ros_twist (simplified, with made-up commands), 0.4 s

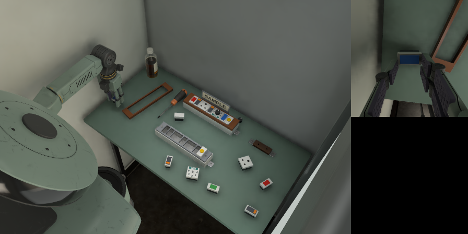R 608 429 53, 0 0 -100, 20 -98 0, 41. Base. Camera 94 -374 1130, 45 40 -80, 65 -76 -1

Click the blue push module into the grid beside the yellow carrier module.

twist: {linear: {x: 0.012, y: -0.141, z: 0.081}, angular: {x: -0.01, y: 0.01, z: -0.58}}
gripper: {position: 0.031}
cmd_vel: {linear: {x: 0.000, y: 0.000}, angular: {z: 0.000}}
